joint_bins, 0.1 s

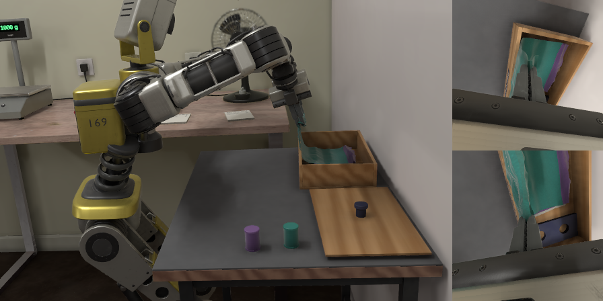R joints 113 8 -106 89 -84 68 3, 480 52 155, 31 13 -94, 93 -24 28, 2. L joints 92 45 -80 97 83 -89 -53, 517 193 155, 27 -7 -96, 93 -24 28, 2. Torso joints 335. Base. Camera 134 -1260 491, 9 95 -29, 99 -11 -7

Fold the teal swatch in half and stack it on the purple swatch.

123 128 126 121 126 125 122 1 125 122 127 119 124 132 124 0 128 128 128 128
